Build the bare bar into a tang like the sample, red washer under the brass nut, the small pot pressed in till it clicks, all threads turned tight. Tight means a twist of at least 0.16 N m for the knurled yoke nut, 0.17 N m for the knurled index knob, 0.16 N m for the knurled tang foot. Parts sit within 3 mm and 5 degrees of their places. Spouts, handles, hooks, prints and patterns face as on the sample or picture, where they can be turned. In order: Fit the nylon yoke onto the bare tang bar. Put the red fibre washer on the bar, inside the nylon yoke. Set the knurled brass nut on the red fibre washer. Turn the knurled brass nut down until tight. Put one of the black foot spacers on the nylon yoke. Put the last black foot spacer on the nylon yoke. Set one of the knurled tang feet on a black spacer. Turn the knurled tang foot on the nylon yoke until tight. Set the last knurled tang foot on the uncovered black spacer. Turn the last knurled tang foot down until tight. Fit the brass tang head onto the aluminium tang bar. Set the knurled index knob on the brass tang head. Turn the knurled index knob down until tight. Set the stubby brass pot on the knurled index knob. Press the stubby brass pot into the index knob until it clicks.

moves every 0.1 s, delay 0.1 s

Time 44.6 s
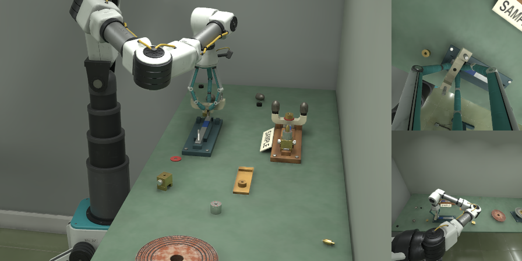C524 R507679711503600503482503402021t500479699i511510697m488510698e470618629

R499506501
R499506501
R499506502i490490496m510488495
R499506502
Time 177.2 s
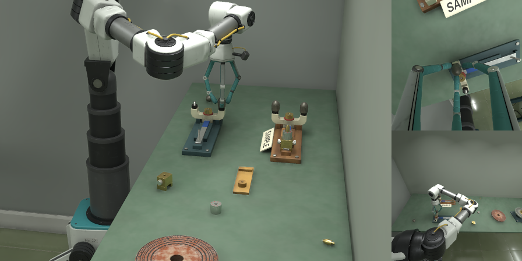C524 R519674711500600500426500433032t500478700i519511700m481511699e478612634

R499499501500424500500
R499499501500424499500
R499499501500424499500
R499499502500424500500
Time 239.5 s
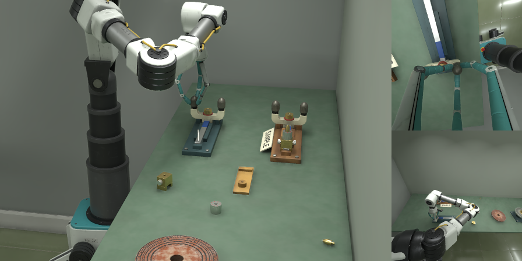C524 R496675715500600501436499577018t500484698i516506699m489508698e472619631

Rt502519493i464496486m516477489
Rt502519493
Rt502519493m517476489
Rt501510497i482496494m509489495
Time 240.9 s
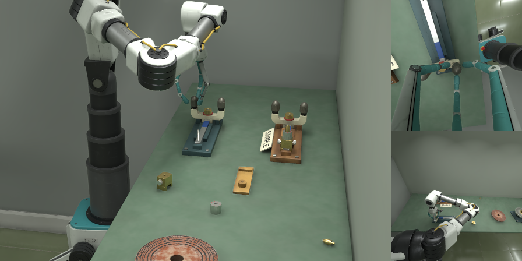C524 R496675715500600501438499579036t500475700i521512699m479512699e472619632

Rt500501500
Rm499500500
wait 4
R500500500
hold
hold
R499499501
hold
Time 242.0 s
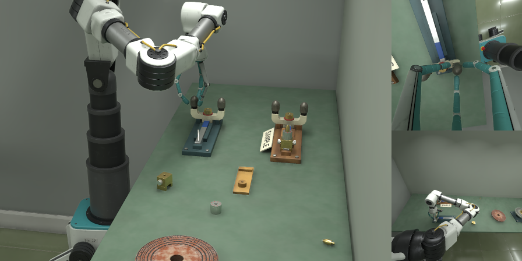C524 R496675715500600501438499579036t500475700i521512699m479512699e472619631

hold
R499493501
R499487501
R499476500e502485497
R498469497499498500500t500497500i503502500m497502500e502474493
R497468486499492499500t500496500i504503500m496502500e490469484
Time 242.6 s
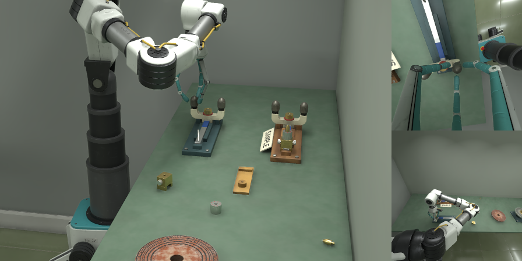C524 R496672715500600501438499579036t500475700i521512699m479512699e473618631

R494474473500485500500i503502500
R491486455500476500500
R488496442500469500500
R486505433500464500500
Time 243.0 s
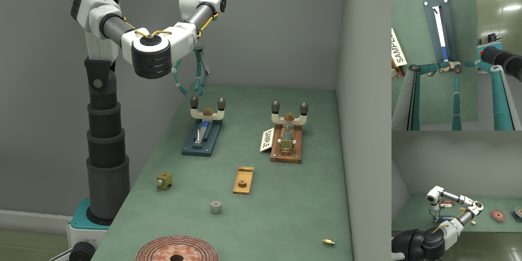C524 R495663705500600501425499567045t500471700i525514699m475514699e462608622

R485509430500462499500
R486511429499461499500
R486511429499461499500
R486511430499461500500
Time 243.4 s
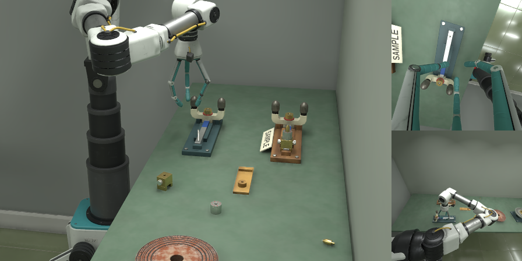C524 R492666685500600501407500536045t500471700i525514699m475514699e441602613

R486511430499461500500
R486511430499461500500
R486511429499461499500
R486511429500461499500e443473505
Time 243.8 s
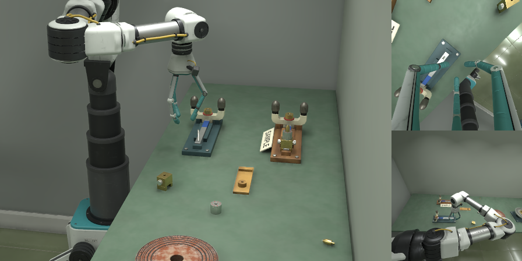C524 R488670663500600501400500495045t500471700i525514699m475514699e418592609

R486512429500461499500e451475507
R486512429500461499500e460481508
R486512429499461499500
R486511429499461499500
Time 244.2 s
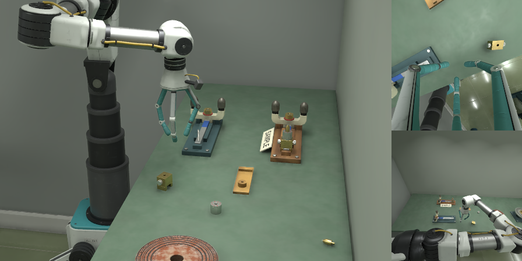C524 R484674640500600501411501454045t500471700i525514699m475514699e401584610

R486512432499462500500
R488513442499467500500
R491515455499474500500
R494514472499484500500
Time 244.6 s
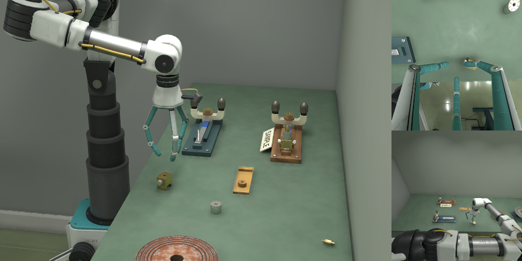C524 R480678618500600501437501422045t500471700i525514699m475514699e395580612

R497511486
R498506496
R499503500
hold
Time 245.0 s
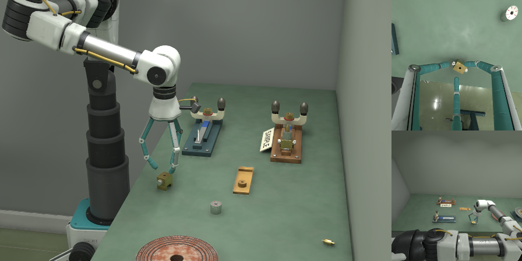C524 R479683610500600501448500414045t500471700i525514699m475514699e395580612

hold
hold
R500502502500499499500
R500506502
R499511503
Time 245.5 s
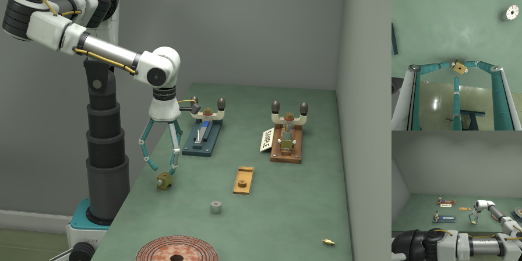C524 R479684610500600500449500414045t500471700i525514699m475514699e395580612

R499515502
R499515502499500500500
R499512501
R500507502
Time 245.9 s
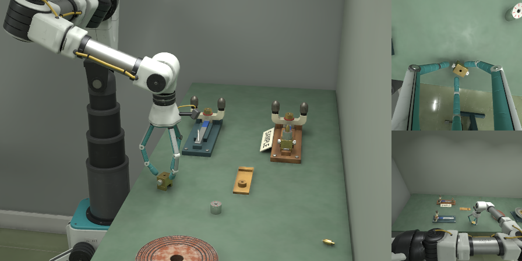C524 R479688610500600500449501414045t500471700i525514699m475514699e396580612

hold
hold
Rt500503500i498499500m502499500
Rt500505500i496498500m504498500
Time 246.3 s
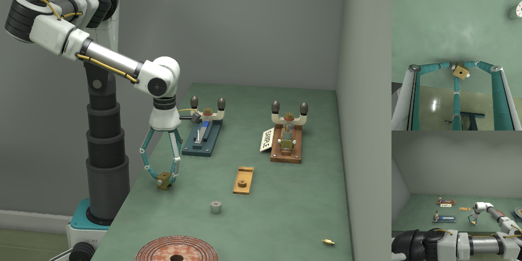C524 R479690610500600500449500414045t500471700i525514699m475514699e397581612

Rt500505500m504498500
Rt500505500i496498500m504498500
Rt500505500i496498500m504498500
Ri496498500m504498500
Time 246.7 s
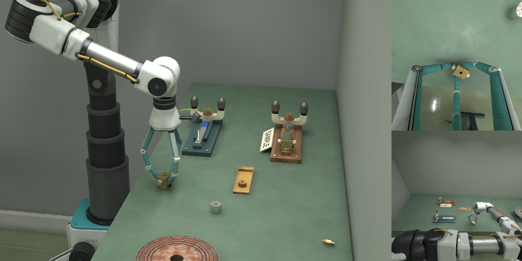C524 R479690610500600500449500414032t500479700i520512699m480511699e397581612

Rt500504499i495497499m504498499
Rt500508497i489494496m510494496
Rt500512495i485491494m515491494
Rt500510496m514492495
Rt500510497i485492495m515493495
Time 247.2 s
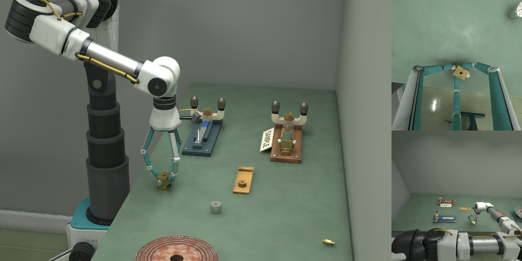C524 R479690611500600500449500414027t500481699i518511699m482510699e397581612

Rt500510497i485491495
Rm515492495
hold
hold
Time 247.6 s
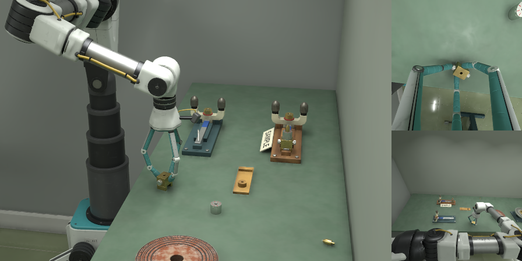C524 R479690611500600500449500414027t500481698i518510699m482510699e397581612

R499494502
R500488504500502500500
R504480513500507500500e498502500
R509475524500514500500i484492495
R516473538500522500500t500512496i481491493m518491493
